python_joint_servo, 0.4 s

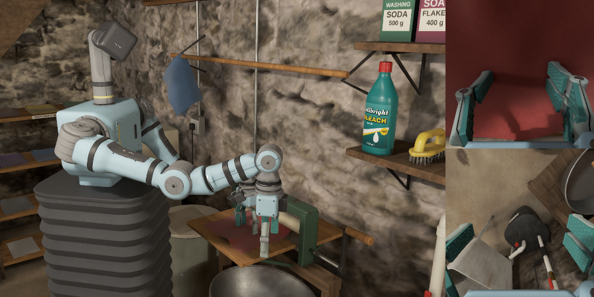R joints 68 0 46 0 -114 0, 552 -212 1127, 0 0 -100, 0 100 0, 120. L joints 29 1 82 0 -111 45, 439 218 957, 1 1 -100, -71 71 0, 77. Torso joints 502. Camera 638 -1181 1662, -20 94 -28, 98 20 0
right.servo_j([1.187, -0.001, 0.801, -0.002, -1.986, 0.000])
right.gripper.move(0.120)
left.servo_j([0.502, 0.012, 1.440, 0.003, -1.936, 0.780])
left.gripper.move(0.077)
torso.move(0.502)

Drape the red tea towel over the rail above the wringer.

right.servo_j([1.190, -0.002, 0.795, -0.002, -1.983, 0.001])
left.servo_j([0.499, 0.013, 1.447, 0.004, -1.939, 0.780])
left.gripper.move(0.058)
